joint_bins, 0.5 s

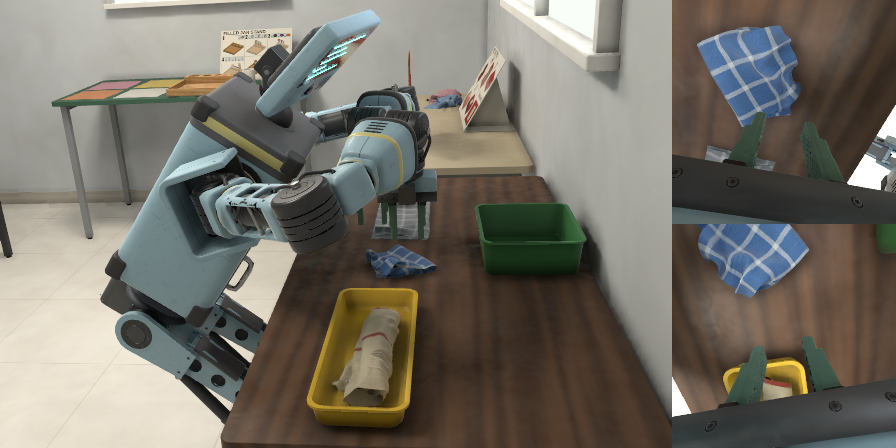R joints 142 53 -86 119 110 -96 -24, 437 -218 133, 0 8 -100, 100 4 0, 40. L joints 137 2 -82 107 104 -95 17, 358 -67 106, 1 0 -100, -100 -3 -1, 40. Torso joints 274. Base. Camera 477 -1510 645, -13 93 -35, 99 12 -6

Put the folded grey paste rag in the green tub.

121 100 132 110 121 125 82 92 131 147 126 150 129 132 195 92 128 128 128 128
